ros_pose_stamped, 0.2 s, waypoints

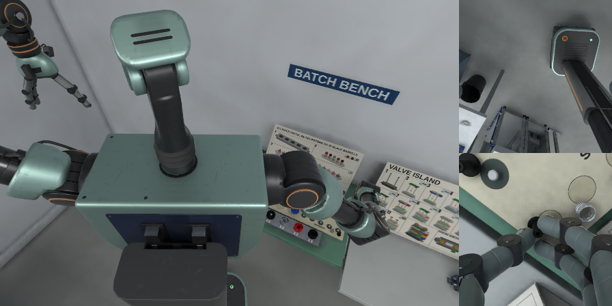R 295 -635 832, 0 0 -100, 96 29 0, 0, tips 0 -8 145, 12 10 147, -12 6 146. L 339 391 1446, 0 0 -100, 0 -100 0, 126, tips 0 75 145, 12 -74 147, -12 -74 147. Base. Camera -235 -92 1882, 66 0 -75, 0 -100 1
right_pose: {position: {x: 0.2951, y: -0.6347, z: 0.8323}, orientation: {x: 0.594, y: 0.804, z: 0.002, w: 0.001}}
right_gripper: {position: 0.0000}
right_thumb: {thumb_x: 0.0000, thumb_y: -0.0081, thumb_z: 0.1454}
right_index: {index_x: 0.0115, index_y: 0.0100, index_z: 0.1468}
right_middle: {middle_x: -0.0115, middle_y: 0.0057, middle_z: 0.1456}
left_pose: {position: {x: 0.3388, y: 0.3910, z: 1.4461}, orientation: {x: 1.000, y: 0.000, z: -0.001, w: 0.000}}
left_gripper: {position: 0.1261}
left_thumb: {thumb_x: 0.0000, thumb_y: 0.0752, thumb_z: 0.1454}
left_index: {index_x: 0.0115, index_y: -0.0741, index_z: 0.1465}
left_middle: {middle_x: -0.0115, middle_y: -0.0741, middle_z: 0.1465}
base: {forward: 0.0000, left: 0.0000, turn_left: 0.000}

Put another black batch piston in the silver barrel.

right_pose: {position: {x: 0.2951, y: -0.6347, z: 0.8723}, orientation: {x: 0.594, y: 0.804, z: 0.002, w: 0.001}}
right_thumb: {thumb_x: 0.0000, thumb_y: -0.0029, thumb_z: 0.1429}
right_index: {index_x: 0.0115, index_y: 0.0031, index_z: 0.1446}
right_middle: {middle_x: -0.0115, middle_y: 0.0044, middle_z: 0.1446}
left_pose: {position: {x: 0.3387, y: 0.3905, z: 1.4464}, orientation: {x: 1.000, y: 0.000, z: 0.000, w: 0.001}}
base: {forward: 0.0000, left: 0.0001, turn_left: 0.000}
